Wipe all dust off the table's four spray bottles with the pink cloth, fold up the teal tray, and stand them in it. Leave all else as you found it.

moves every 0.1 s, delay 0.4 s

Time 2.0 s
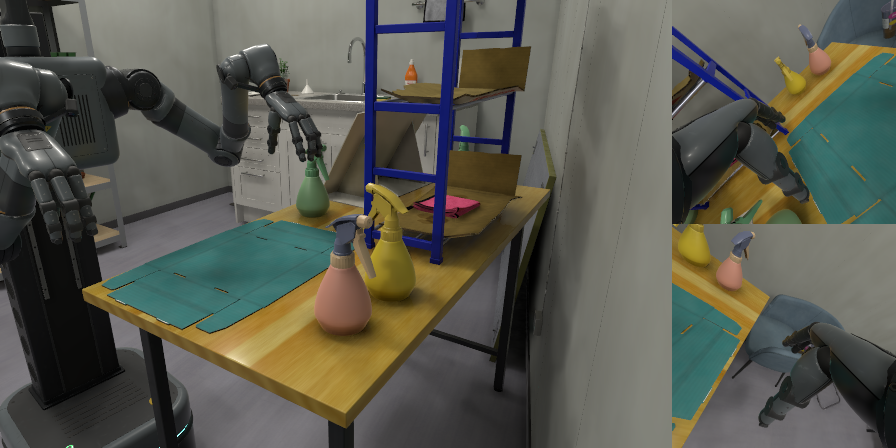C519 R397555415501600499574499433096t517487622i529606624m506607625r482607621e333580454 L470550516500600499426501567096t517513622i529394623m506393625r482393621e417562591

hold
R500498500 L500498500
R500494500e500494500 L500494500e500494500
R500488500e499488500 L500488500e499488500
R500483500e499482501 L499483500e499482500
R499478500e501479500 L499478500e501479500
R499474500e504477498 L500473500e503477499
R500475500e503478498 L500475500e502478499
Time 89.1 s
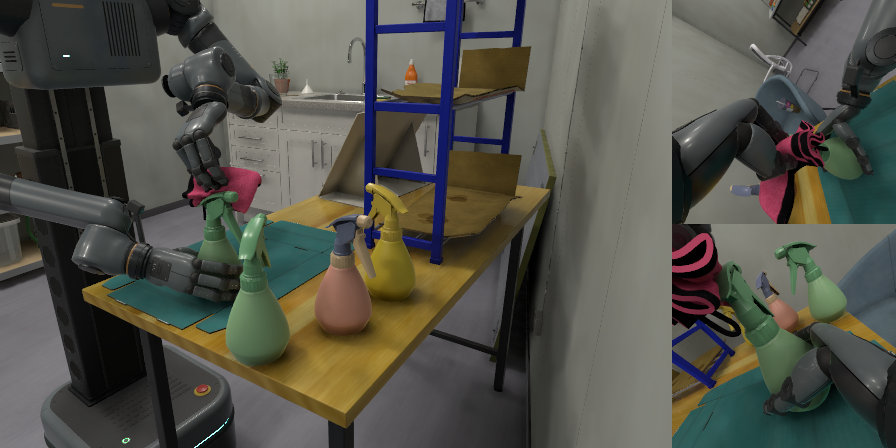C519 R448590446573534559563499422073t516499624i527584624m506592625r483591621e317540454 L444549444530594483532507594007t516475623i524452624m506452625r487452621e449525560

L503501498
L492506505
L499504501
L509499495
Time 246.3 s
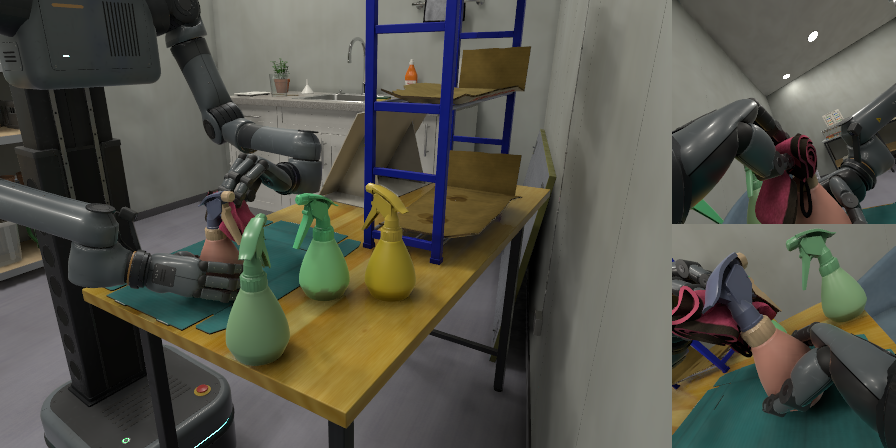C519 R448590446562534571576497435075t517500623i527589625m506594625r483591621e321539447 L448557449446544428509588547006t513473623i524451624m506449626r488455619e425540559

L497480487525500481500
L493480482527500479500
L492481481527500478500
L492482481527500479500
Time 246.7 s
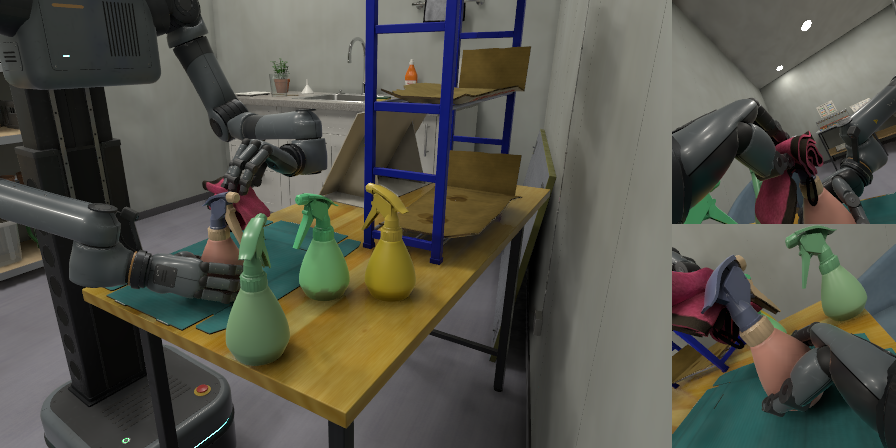C519 R449590446561534571576498435075t518501623i527589625m506594625r483591621e321538446 L451550451451561438520578560006t513473623i524451624m506449626r488455619e431538565

Rt497537498 L493483479528501479500
L496485478528503481500
L503488479523506489500
L510496483517508498500
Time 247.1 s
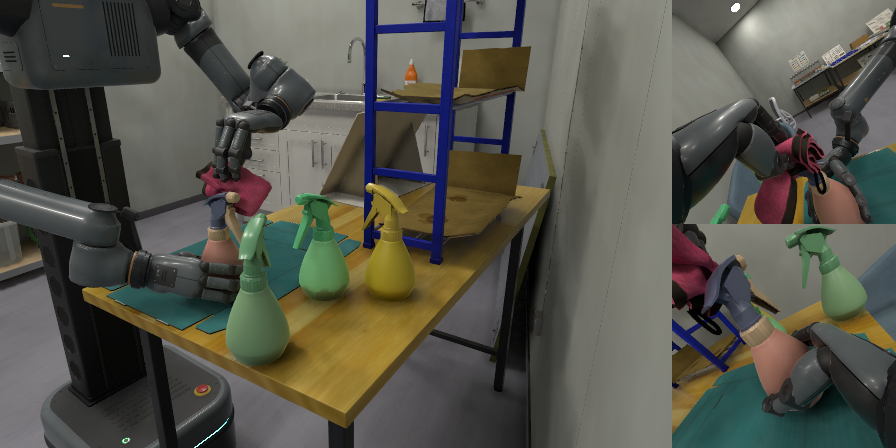C519 R449590446561534571576498435075t518501623i527589625m506594625r483591621e321538446 L448544446472589465538544582006t513473623i524451624m506450626r488455619e443530565

L510510489511508504500
L507520494506507506500
L503517498502504504500
hold
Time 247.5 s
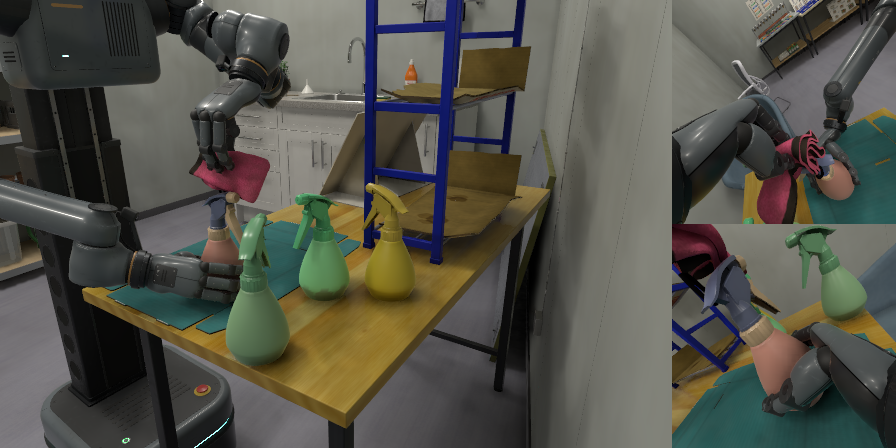C519 R449590446561534571576498435075t518501623i527589625m506594625r483591621e321538446 L449539437491600504550501587006t513473623i524452624m506450626r488455619e457513541

hold
Rt496537498i499478499
hold
L502503500
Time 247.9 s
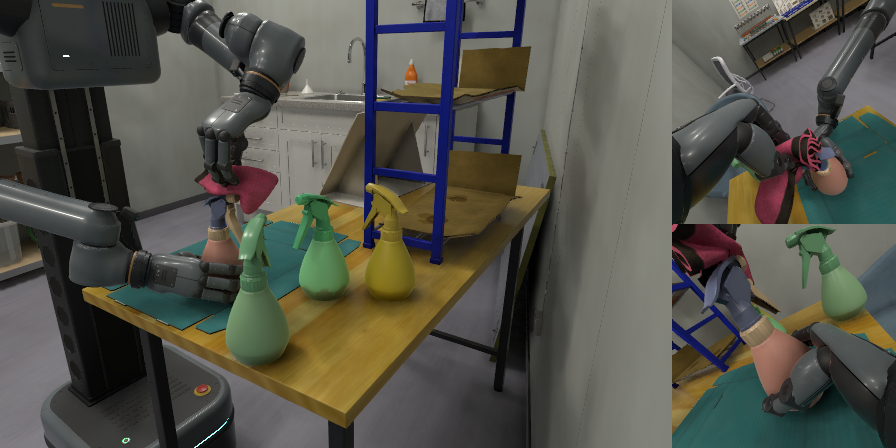C519 R448590446561534571576498435075t518501623i527589625m506594625r483591621e321538446 L450544436486599510556500583006t514473623i524452624m506450626r488455619e457511536

L507505496
L515506490
L519507486
L520506484
L508504493
L493501505
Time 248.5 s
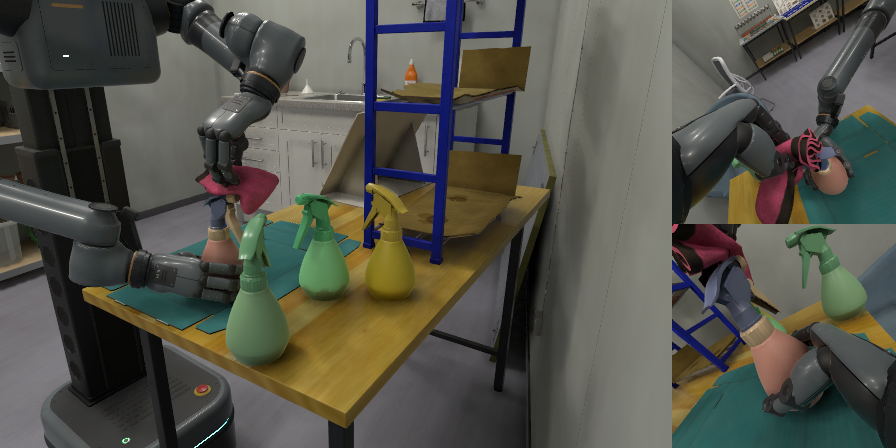C519 R449590446561534571576498435075t518501623i527589625m506594625r483591621e321538446 L452544435486599510556499583006t514473623i524452624m506450626r488455619e457510533

L484498513
L482498515
L492500506
L508504493
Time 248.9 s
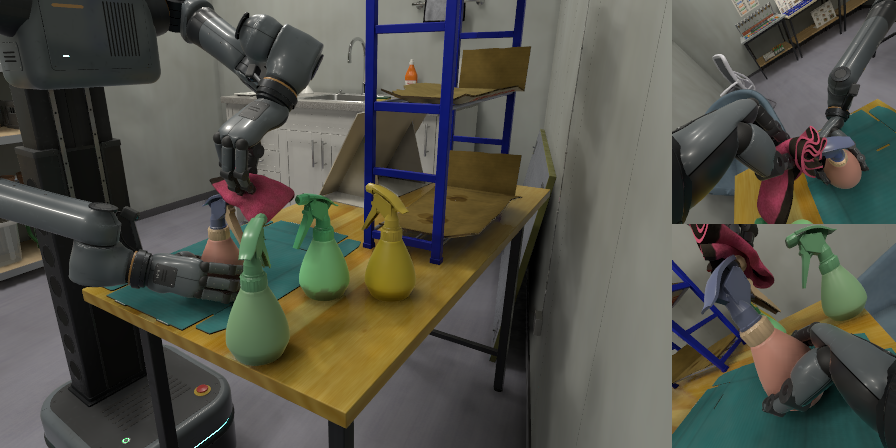C519 R449590446561534571576498435075t518500623i527589625m506594625r483591621e321538446 L456546431486598510556499583006t514473623i524452624m506450626r488455619e456508531

L518506485
Rt495537498i499478499r501494500 L520506484
L508505493
L493501505
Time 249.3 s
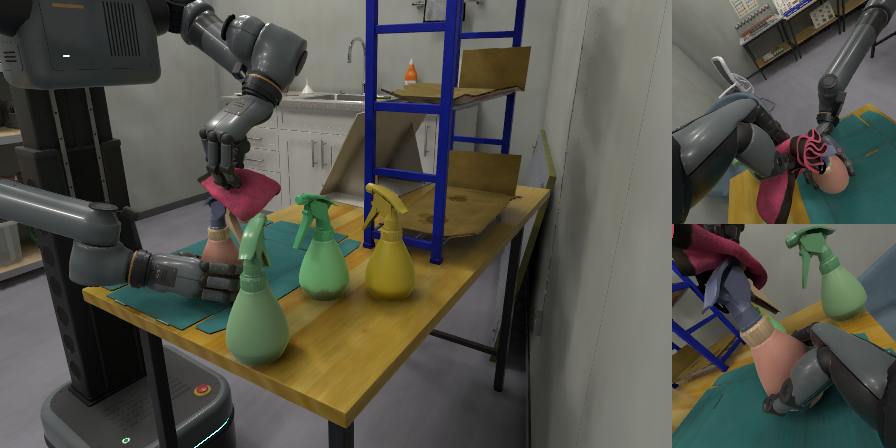C519 R448590446561534571576498435075t518501623i527589625m506594625r483591621e321538446 L451545436486599510556500583006t514473623i524452624m506450626r488455619e456511535

L484498513
L481498515
L491501506
L507504493
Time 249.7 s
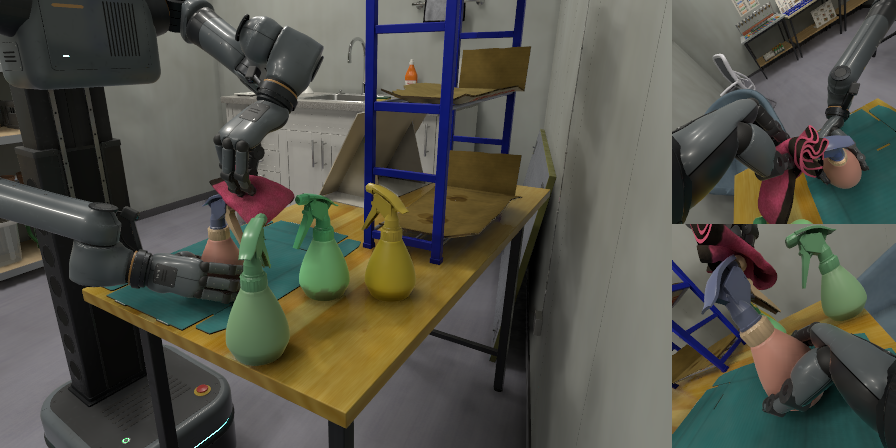C519 R449590446561534571576498435075t518500623i527589625m506594625r483591621e321538446 L457546431486598510556500583006t514473623i524452624m506450626r488455619e456508529

L517507486
L519507485
L508505493
L493500504
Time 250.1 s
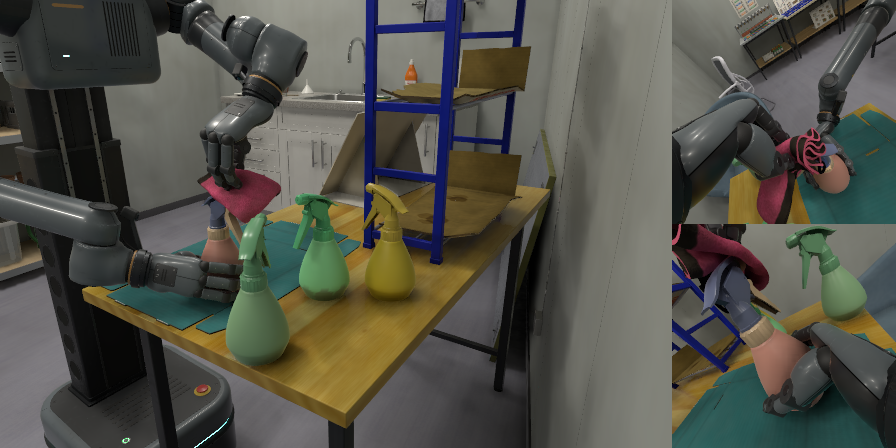C519 R448590446561534571576498435075t517500623i527589625m506594625r483591621e321538446 L452545435486599510556500583006t514473623i524452624m506450626r488455619e456511534

L484498512
Rt502537498 L481499515
L491501506
L506505494
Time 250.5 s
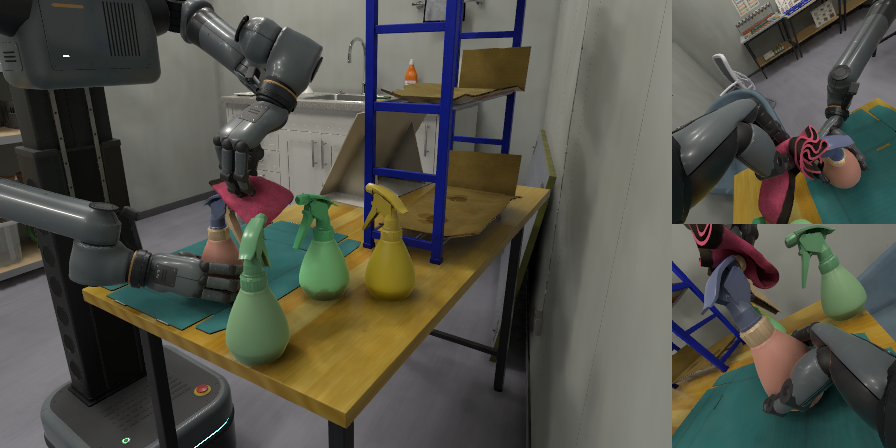C519 R449590446561534571576499435075t517500623i527589625m506594625r483591621e321538446 L457547431486598510556499583006t514473623i524452624m506450626r488455619e456508529

L516507486
L519507485
Rt497537498 L509505493
L493500505
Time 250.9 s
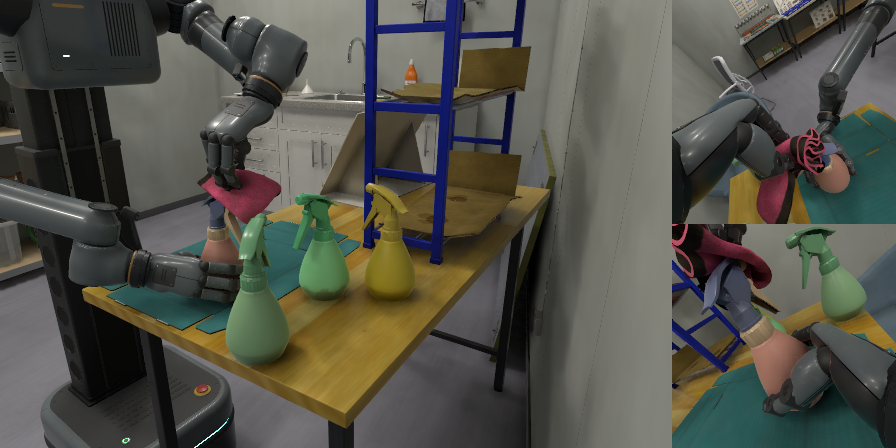C519 R448590446561534571576498435075t519501623i527589625m506594625r483591621e321538446 L452545435487599510556500583006t514473623i524452624m506450626r488455619e456511534

L483498513
L480498515
L485500510
hold
